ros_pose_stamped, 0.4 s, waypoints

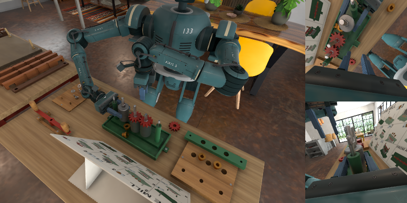R 440 -99 910, 16 99 -1, 99 -16 0, 47. L 379 -29 993, 0 2 -100, -98 -18 -1, 32. Base. Camera 846 181 1475, -66 -24 -72, -38 92 5
right_pose: {position: {x: 0.4397, y: -0.0991, z: 0.9097}, orientation: {x: -0.542, y: -0.461, z: -0.537, w: 0.453}}
right_gripper: {position: 0.0473}
left_pose: {position: {x: 0.3787, y: -0.0286, z: 0.9930}, orientation: {x: -0.767, y: 0.641, z: 0.005, w: 0.009}}
left_gripper: {position: 0.0320}
base: {forward: 0.0000, left: 0.0000, turn_left: 0.000}

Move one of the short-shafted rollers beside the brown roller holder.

right_pose: {position: {x: 0.4394, y: -0.0991, z: 0.9122}, orientation: {x: -0.540, y: -0.460, z: -0.539, w: 0.454}}
right_gripper: {position: 0.0373}
left_pose: {position: {x: 0.4278, y: -0.0909, z: 1.0321}, orientation: {x: -0.795, y: 0.607, z: 0.004, w: 0.008}}
base: {forward: -0.0001, left: -0.0002, turn_left: 0.000}
